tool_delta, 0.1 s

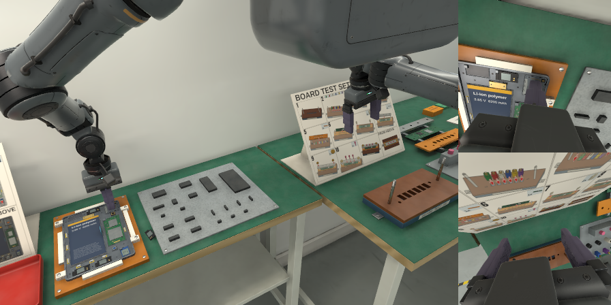R 393 414 881, 18 98 10, 89 -20 42, 94. L -385 563 716, 0 100 0, 89 0 46, 0. Base. Camera 587, -3 49 87, 100 6 0

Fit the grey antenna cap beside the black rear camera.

R500501499 L495502490500500500540 B500500500
